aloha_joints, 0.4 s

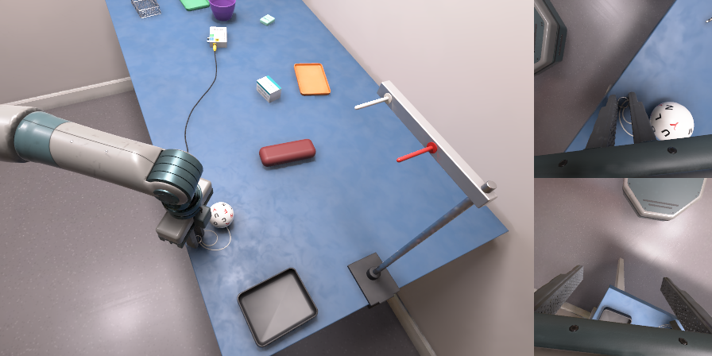R joints 107 48 -86 124 -71 98 -103, 473 -223 219, 0 0 -100, 0 100 0, 128. L joints 87 8 -95 65 89 -84 -8, 713 5 13, 0 1 -100, 91 42 1, 19. Torso joints 635. Camera 613 -263 689, 42 34 -84, 72 -69 7
[1.524, 0.142, -1.651, 1.135, 1.557, -1.471, -0.138, 0.15, 1.874, 0.846, -1.499, 2.161, -1.236, 1.703, -1.795, 1.00, 0.635]

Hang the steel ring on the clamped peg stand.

[1.532, 0.150, -1.643, 1.135, 1.568, -1.486, -0.174, 0.14, 1.875, 0.846, -1.499, 2.162, -1.235, 1.703, -1.795, 1.00, 0.635]
